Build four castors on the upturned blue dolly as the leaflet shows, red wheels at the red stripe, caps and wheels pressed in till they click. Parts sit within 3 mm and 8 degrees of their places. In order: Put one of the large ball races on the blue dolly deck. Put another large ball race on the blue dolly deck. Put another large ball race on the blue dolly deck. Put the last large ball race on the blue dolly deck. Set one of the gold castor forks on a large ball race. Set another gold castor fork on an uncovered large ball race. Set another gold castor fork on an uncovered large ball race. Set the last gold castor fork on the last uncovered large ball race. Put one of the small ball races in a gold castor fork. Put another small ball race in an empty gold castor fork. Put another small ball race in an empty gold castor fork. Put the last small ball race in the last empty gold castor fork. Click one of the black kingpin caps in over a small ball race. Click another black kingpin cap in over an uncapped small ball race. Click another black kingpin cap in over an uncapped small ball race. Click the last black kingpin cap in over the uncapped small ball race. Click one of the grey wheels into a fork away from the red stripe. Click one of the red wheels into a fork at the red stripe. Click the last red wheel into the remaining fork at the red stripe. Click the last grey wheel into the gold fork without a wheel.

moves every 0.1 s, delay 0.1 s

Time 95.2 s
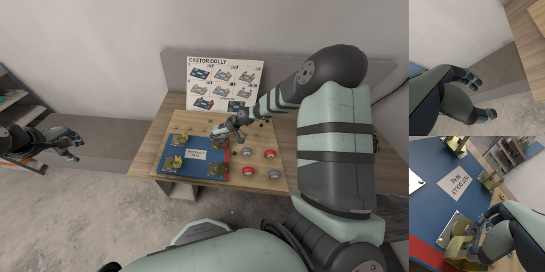C552 R515636346501600498403501526012t514522591i515555591m505538553r492536546e553531305 L405585301500600501538501408045t512490605i519432605m505432606r492466555e383534221

hold
hold
Rt500504498i500496499
Rt500501500i500499500
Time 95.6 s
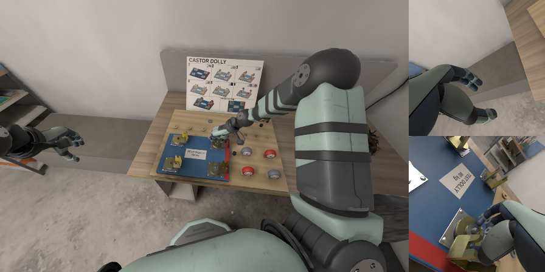C552 R515638346501600498403501526012t514522591i515555591m505538553r492536546e553533307 L405585301500600501538501408045t512490605i519432605m505432606r492466555e383534221

Rt500499500i500501500
hold
Rt500499500i500501500
Rt500498500i500502500
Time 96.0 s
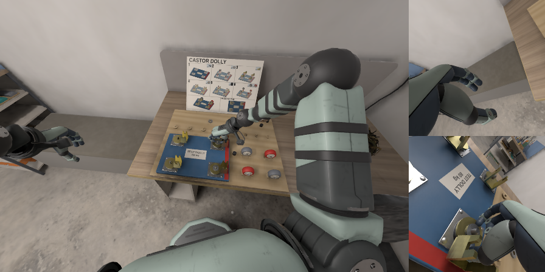C552 R515638346501600498403501526013t514521591i515556591m505538553r492536546e553533307 L405585301500600501538501408045t512490605i519432605m505432606r492466555e383534221

Rt500496500i500503500
R501498499i500504500
R501490499i499503500m500499504r500499504
R502479501500501500500i499502500m500500505r500498506
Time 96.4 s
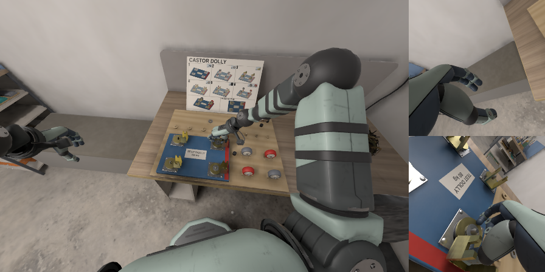C552 R515636346501600498403501526019t514517591i514560591m505537554r492535547e553532306 L405585301500600501538501408045t512490605i519432605m505432606r492466555e383534221

R506468506500505500500m500500505r500499507
R513463513500511500500t500499500i500502500m500500505
R523474524500521500500t499498500i499503500m500499504r500500503
R531490534500529500500
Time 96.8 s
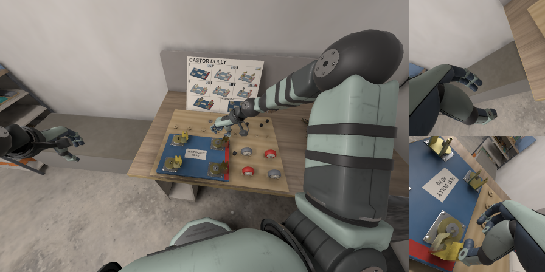C552 R519624350501600498407501537020t514516591i514562591m505537560r492534554e556525301 L405585301500600501538501408045t512490605i519432605m505432606r492466555e383534221

R534503538501534500500
R534511538501537500500i500501500m500500501
R532515536501538500500
R531515534501537499500
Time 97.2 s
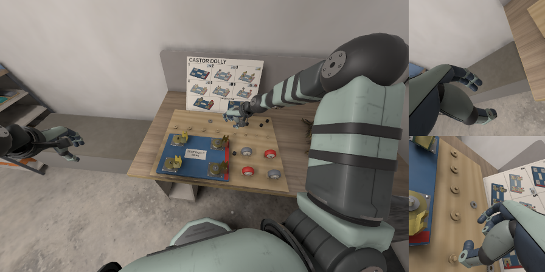C552 R533626366499600498438501578022t513515591i513564591m505536562r492534555e559526301 L405585301500600501538501408045t512490605i519432605m505432606r492466555e383534221

R532516535501537499500
R532517536502537499500
R530516535501533499500
R528514532501527499500
